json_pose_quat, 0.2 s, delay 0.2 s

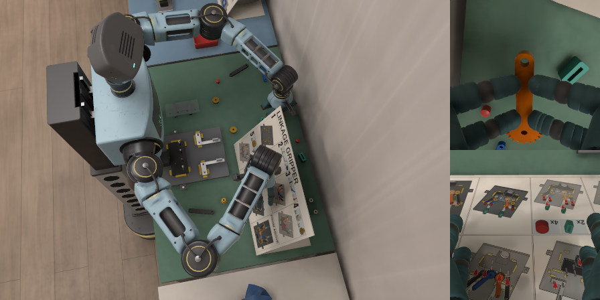R 403 -274 180, 0 0 -100, 0 100 0, 112, tips 19 -66 131, 19 66 131, -19 66 131, -19 -66 131. L 545 30 63, 1 0 -100, -96 -28 -1, 5, tips 19 10 108, 19 -11 108, -19 -11 109, -19 10 108. Base. Camera 245 -604 1371, 5 36 -93, 98 -18 -2
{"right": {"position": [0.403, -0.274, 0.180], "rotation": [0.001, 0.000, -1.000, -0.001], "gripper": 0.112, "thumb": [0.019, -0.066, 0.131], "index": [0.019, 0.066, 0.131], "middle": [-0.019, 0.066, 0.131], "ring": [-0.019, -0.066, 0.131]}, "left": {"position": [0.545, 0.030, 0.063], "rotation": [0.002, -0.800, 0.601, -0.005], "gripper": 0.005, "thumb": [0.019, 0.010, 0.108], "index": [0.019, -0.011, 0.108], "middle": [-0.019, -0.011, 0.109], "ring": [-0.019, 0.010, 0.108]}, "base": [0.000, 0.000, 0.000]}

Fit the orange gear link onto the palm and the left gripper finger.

{"right": {"rotation": [0.001, 0.000, -1.000, 0.000]}, "left": {"position": [0.426, 0.047, 0.069], "rotation": [0.002, -0.933, 0.359, 0.000], "gripper": 0.000, "thumb": [0.019, 0.007, 0.106], "index": [0.019, -0.006, 0.104], "middle": [-0.019, -0.005, 0.105], "ring": [-0.019, 0.006, 0.105]}}
